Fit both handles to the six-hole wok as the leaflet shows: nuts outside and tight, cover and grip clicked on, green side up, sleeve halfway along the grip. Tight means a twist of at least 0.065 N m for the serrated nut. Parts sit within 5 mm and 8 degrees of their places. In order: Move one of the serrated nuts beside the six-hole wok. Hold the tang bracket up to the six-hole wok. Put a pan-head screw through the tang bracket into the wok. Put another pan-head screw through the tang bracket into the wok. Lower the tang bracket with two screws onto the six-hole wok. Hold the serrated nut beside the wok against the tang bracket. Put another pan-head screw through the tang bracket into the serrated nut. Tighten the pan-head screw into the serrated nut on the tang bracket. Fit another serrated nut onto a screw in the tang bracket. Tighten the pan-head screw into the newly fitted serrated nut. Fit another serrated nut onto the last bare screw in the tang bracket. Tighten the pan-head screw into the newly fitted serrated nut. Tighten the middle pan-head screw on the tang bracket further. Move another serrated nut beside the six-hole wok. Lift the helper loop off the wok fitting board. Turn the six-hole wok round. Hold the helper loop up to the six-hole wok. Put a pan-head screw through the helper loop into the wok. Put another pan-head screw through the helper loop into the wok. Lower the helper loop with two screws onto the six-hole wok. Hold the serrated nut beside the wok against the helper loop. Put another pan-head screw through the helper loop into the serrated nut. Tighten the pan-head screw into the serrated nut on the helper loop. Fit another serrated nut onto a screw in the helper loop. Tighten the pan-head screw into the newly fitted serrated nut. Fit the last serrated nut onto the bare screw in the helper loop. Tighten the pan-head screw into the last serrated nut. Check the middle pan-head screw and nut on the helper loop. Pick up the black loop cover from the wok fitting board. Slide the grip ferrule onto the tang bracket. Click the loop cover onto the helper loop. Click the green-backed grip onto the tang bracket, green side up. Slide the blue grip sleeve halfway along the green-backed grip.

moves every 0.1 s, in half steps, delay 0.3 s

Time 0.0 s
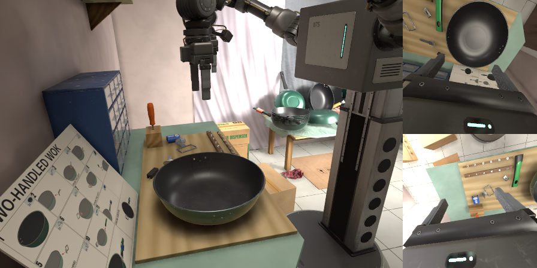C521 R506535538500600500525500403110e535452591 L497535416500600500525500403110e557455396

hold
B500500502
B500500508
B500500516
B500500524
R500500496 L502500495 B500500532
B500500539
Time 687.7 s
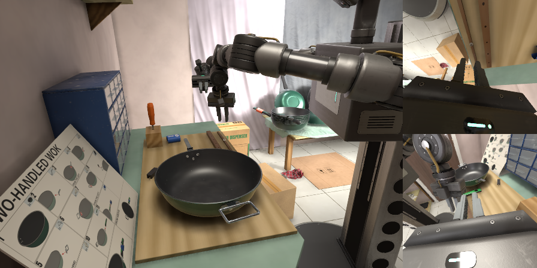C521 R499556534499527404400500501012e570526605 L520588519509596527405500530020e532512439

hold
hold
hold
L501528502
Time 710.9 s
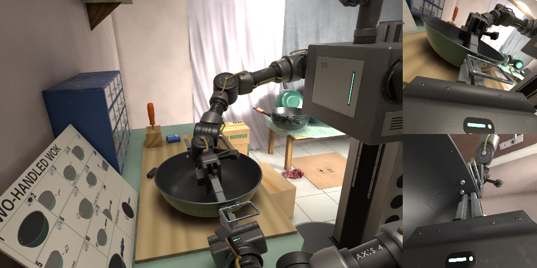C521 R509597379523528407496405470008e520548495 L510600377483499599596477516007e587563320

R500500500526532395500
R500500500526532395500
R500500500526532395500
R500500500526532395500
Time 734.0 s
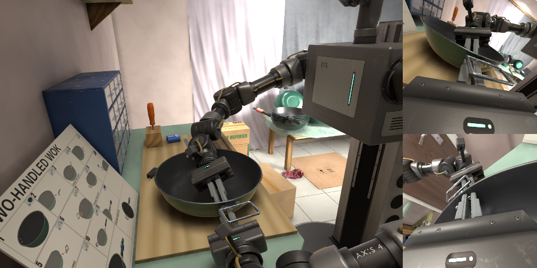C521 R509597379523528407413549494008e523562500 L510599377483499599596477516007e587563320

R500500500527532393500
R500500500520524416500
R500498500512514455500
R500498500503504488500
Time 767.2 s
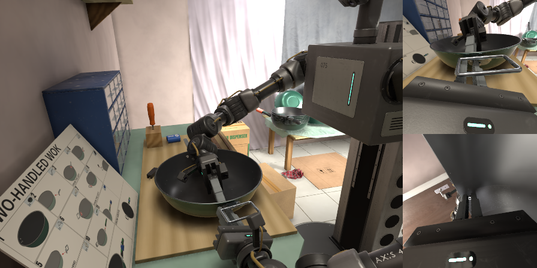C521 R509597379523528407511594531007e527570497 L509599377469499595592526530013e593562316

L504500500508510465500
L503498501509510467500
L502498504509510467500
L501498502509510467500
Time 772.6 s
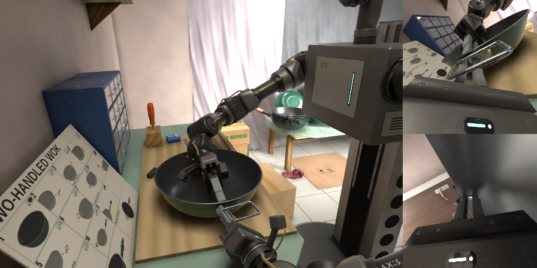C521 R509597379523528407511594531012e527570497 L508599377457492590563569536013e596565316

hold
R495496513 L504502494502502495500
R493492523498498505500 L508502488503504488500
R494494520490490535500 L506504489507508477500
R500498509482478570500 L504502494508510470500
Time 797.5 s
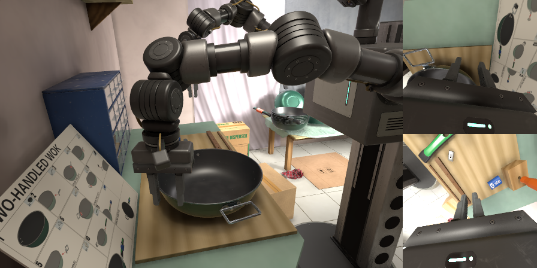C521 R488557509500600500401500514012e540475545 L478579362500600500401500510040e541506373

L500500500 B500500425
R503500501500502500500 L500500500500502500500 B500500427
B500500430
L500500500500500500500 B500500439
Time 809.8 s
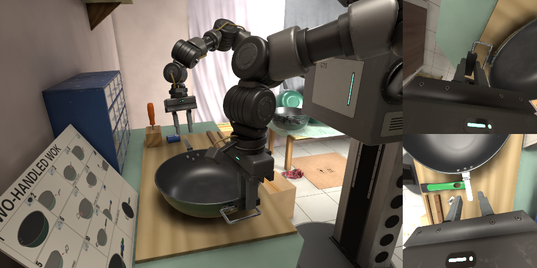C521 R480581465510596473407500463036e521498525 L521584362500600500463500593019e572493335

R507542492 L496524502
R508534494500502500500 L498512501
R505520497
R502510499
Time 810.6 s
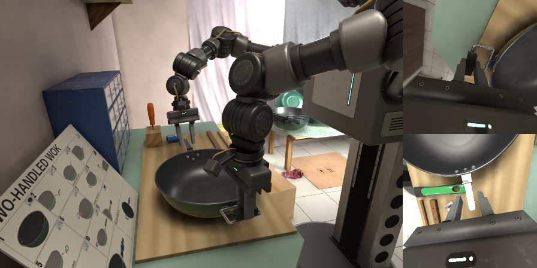C521 R482592464511596473407500464036e519505525 L520591363500600500464500593019e570497335

R500500500
hold
hold
hold
hold
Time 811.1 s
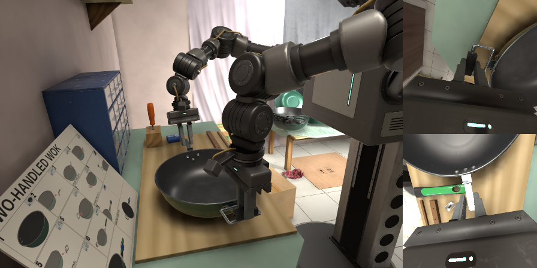C521 R482592463511596473407500464014e518505525 L520591363500600500464500593019e570497335

hold
L501500502
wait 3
L500502500
L500506500
L500508500
L500508500
hold
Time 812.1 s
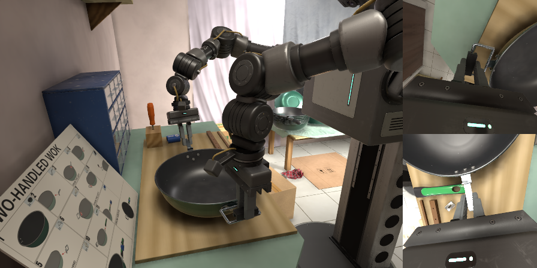C521 R482592463511596473407500464013e518505525 L520591363500600500464500593019e570498335

hold
L500500500
L502496499
hold
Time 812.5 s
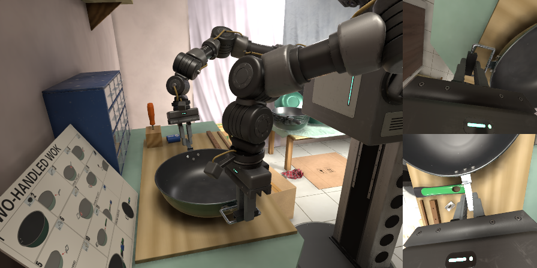C521 R482592463511596473407500464013e518505525 L520592363500600500464500593019e569498335

hold
L500502500
L500506500
hold
hold
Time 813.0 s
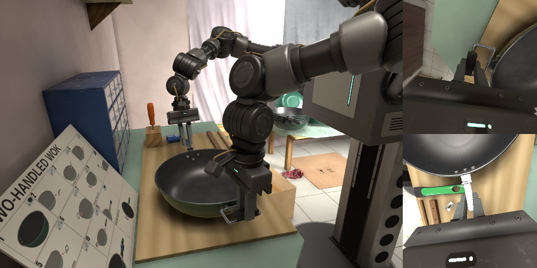C521 R482592463511596473407500464013e518505525 L520592363500600500464500593019e570498335

L500500500
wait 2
L500502500
hold
L500502500
hold
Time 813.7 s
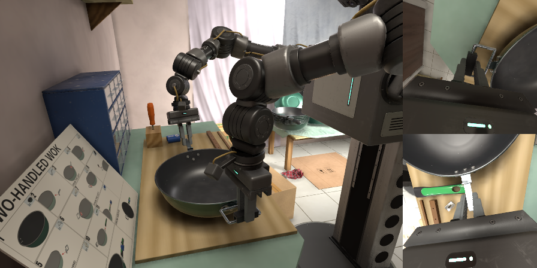C521 R482592463511596473407500464013e518505525 L520593363500600500464500593019e569499335

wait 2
L500502500
L500504500
L500506500
L500506500
hold
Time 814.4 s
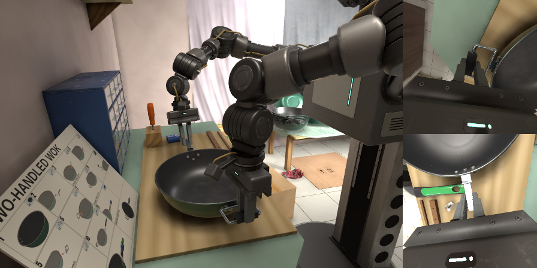C521 R482592463511596473407500464013e518505525 L520593363500600500464500593019e569499335

hold
L501506502
L501512502
L501518502e498524490
L500524500e497530488
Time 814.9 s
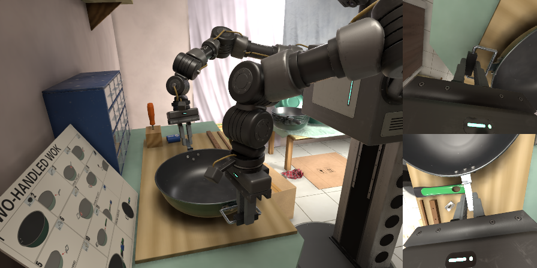C521 R482592463511596473407500464013e518505525 L520594363500600500464500593019e569500335

hold
hold
hold
L501520502
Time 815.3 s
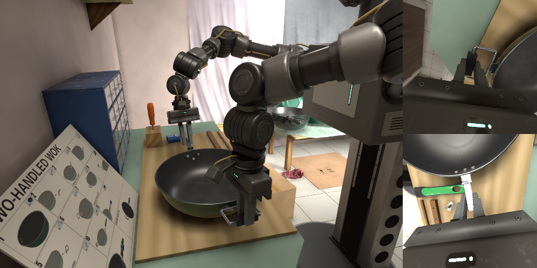C521 R482592463510596473407500464013e519504525 L520595363499600500464500593019e569502333

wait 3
L501522502
hold
hold
L501514502
L501506502
L501500502
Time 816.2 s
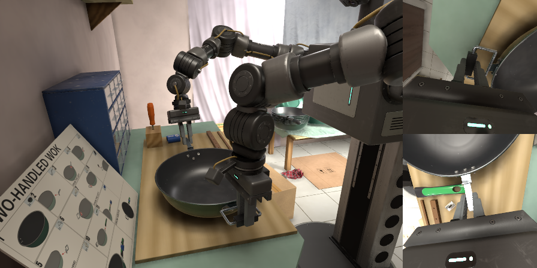C521 R482591463510596473407500464013e519504525 L520595363499600500464500593019e569503333

R498504501500500500500 L501496502
L503496501
hold
L502496499
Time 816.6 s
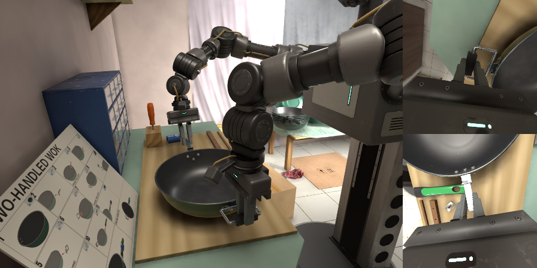C521 R482592463511595472407500464013e518505526 L520594363500600500464500593019e569502333

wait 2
R502498499 L502500499
L502504499
hold
R500500500
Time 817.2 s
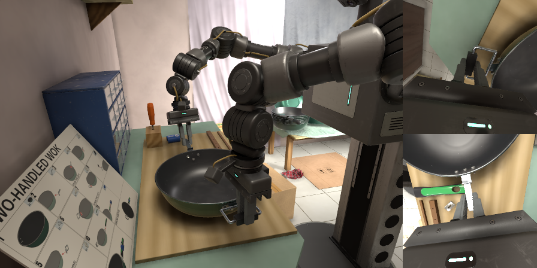C521 R482592463511595472407500464013e518505526 L520594363500600500463500593019e569502333

R501500502 L501502502
hold
hold
R500500500500500500517
hold
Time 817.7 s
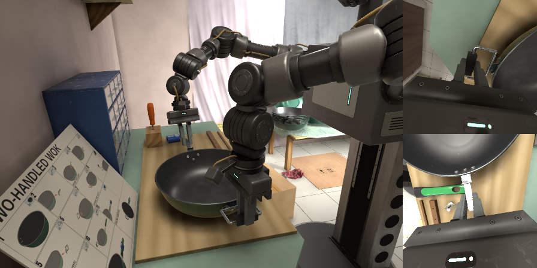C521 R482592463511595472407500464013e518505525 L520595363500600500464499593019e569502333

hold
hold
R499490503
R493454514
R498428525503498501524
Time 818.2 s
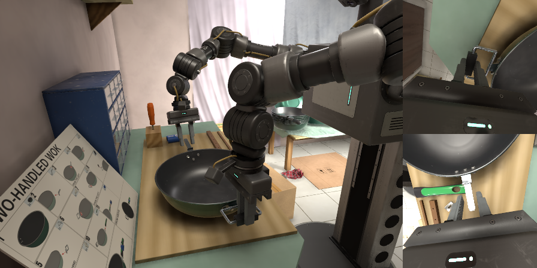C521 R482592463511595472407500464030e518505526 L520594363500600500463500593019e569502333

R531448534508486507500
R569492534512472512500
R587516537513464514500
R588520538515464513500
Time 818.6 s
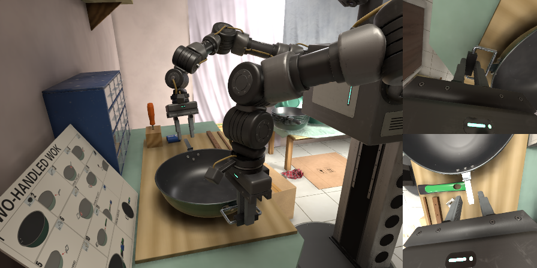C521 R481584466510596473407500463045e520500527 L520594363500600500463500593019e569502333

R575524538515464513500
R553532533516464510500
R521544526517464508500
R494552520517466508500e488520468
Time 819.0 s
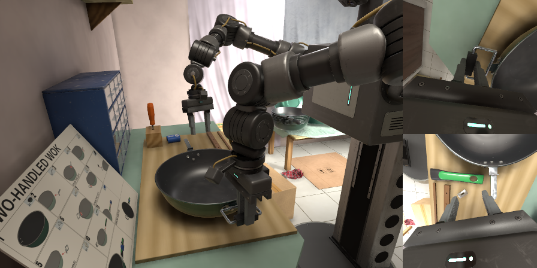C521 R494584472507598482416496446054e524493535 L520594363500600500463500593019e569502333

R480548514512472508500e484534474
R478538510509480505500e487530482
R487520506
hold
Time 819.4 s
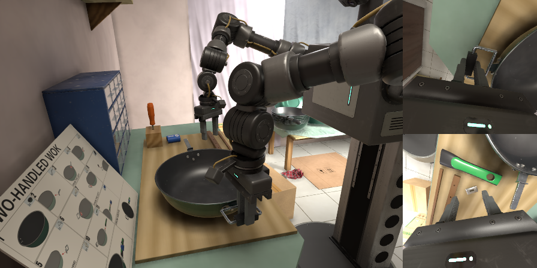C521 R503592478502600494432497427054e523493532 L520594363500600500463500593019e569502333

hold
hold
hold
R499538498500502500500
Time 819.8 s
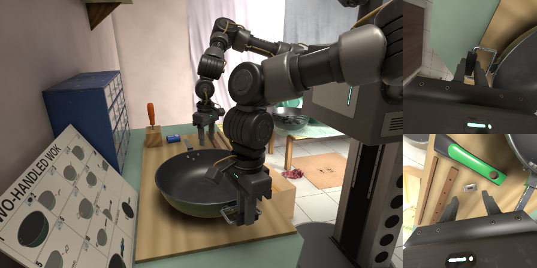C521 R500598480500600500441500419054e521497530 L520594363500600500463500593019e569502333

R499572498
R500578500502502499500
R498558501500502500500
R500536500
R500522500
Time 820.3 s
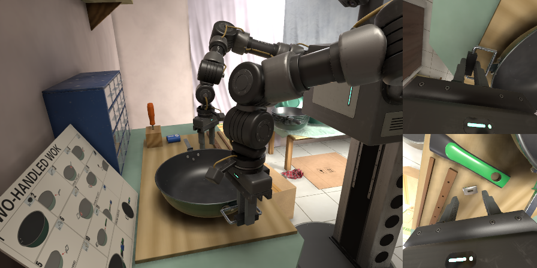C521 R500605480500600500441500420054e520502528 L521594363500600500463500593019e569502333

R500510500
R500504500
hold
hold
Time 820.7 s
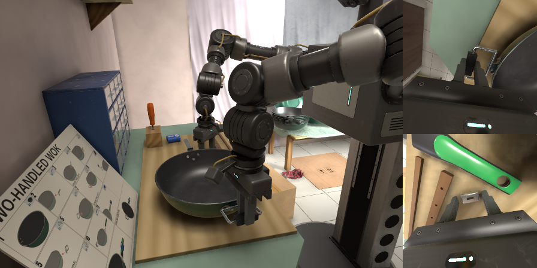C521 R500614480500600500440500420054e518508527 L520594363500600500463500593019e569502333

R500500500500500500460
R500500500500500500460
R500500500500500500460
R500500500500500500460
R500500500500500500490
R500500500500500500490
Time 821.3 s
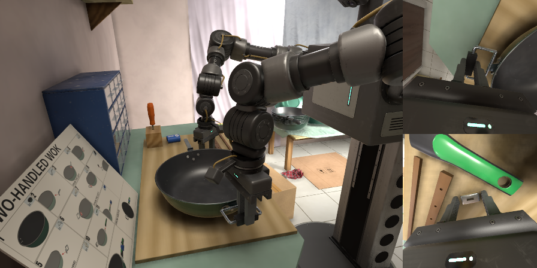C521 R500614480500600500440500420044e518509527 L520594363500600500463500593019e569502333

R499486498497500499490
R499464498495502498500
R497446497486508493500
R494444496475512489500
R491446495468514484500
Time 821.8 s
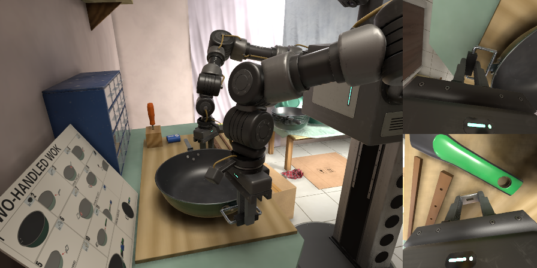C521 R500614480500600500440500420038e518508528 L520594363500600500463500593019e569502333

R493452494467516482500
R492450493467516482500
R490450493467516482500
R487452495467516480500
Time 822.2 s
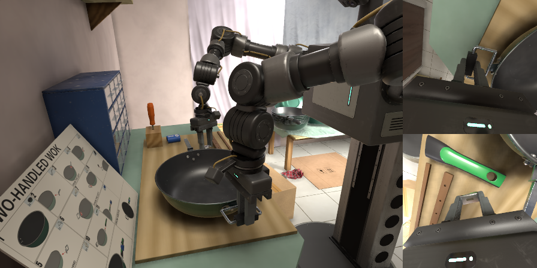C521 R499603479506599484434492425038e520505539 L520594363500600500463500593019e569502333

R481458498466514478500
R476466500468514478500
R473474504470514479500
R468480506469514477500
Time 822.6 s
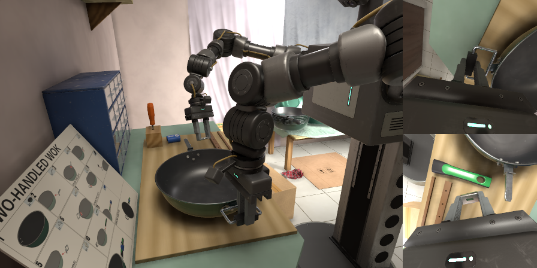C521 R497592478515591461425485436038e523507553 L520594363500600500463500593019e569502333

R460486510469512477500
R454494510469512477500
R449500513469510477500
R445502514470510474500
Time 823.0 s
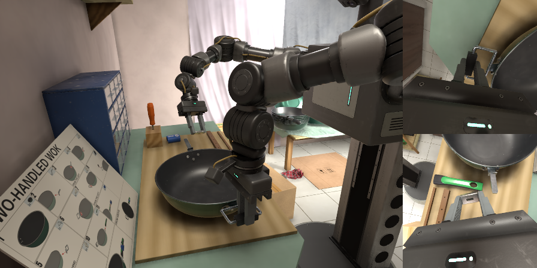C521 R491586478523577441417484447038e524514561 L520594363500600500463500593019e569502333

R445504510470510474500
R458504500470510474500
R478504490470508474500
R493502481474506477500
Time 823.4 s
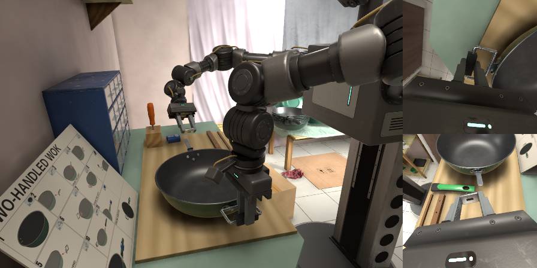C521 R481586481530558424411489456038e522525561 L520594363500600500463500593019e569502333

R504502476480504481500
R506502480488502488500
hold
hold
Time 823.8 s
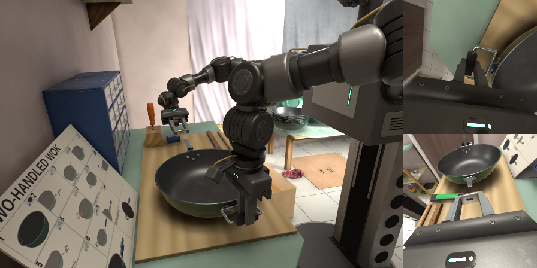C521 R475586480534536413407497463038e521537556 L520594363500600500463500593019e569502333

hold
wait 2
R509506482
R515510466
R516512464
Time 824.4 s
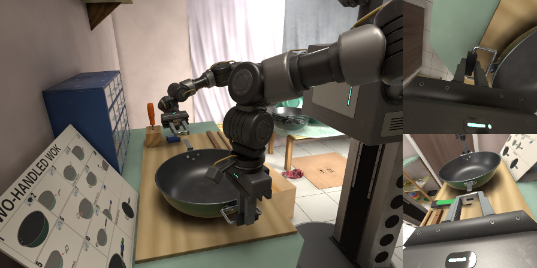C521 R476587477535529411407500464038e521541555 L520594363500600500463500593019e569502333

R511508475
hold
R502502495
hold
